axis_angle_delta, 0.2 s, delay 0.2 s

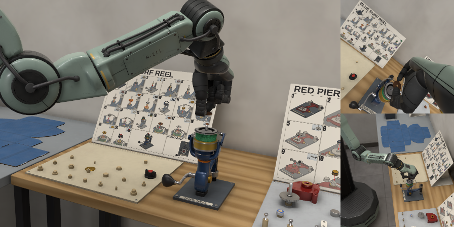R 699 159 213, 3 2 -100, 64 76 3, 12, tips 22 34 129, 24 77 131, 8 54 78, -13 51 69. Base. Camera 360 -660 440, 28 93 -25, 96 -28 5

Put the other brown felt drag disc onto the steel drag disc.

position: 0.2 -0.2 0.0; rotation: -0.60 -0.73 -0.32 0.7; gripper: 0.0; thumb: 0.0 0.3 -0.1; index: 0.1 -0.4 -0.2; middle: 0.0 0.0 0.0; ring: 0.0 0.0 0.0
base: 0.0 0.0 0.0
